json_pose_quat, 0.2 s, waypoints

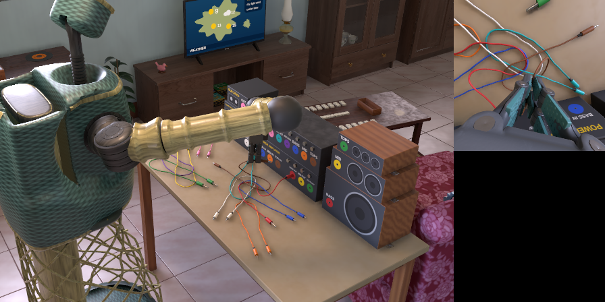R 703 -98 110, -1 0 -100, 56 83 0, 6. Base. Camera -526 -1670 1350, 49 70 -52, 83 -56 1
{"arm": {"position": [0.703, -0.098, 0.110], "rotation": [0.004, -0.295, -0.956, 0.000], "gripper": 0.006}, "base": [0.000, 0.000, 0.000]}

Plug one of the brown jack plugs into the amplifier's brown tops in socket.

{"arm": {"position": [0.715, -0.106, 0.090], "rotation": [0.000, -0.146, -0.989, 0.002], "gripper": 0.000}}
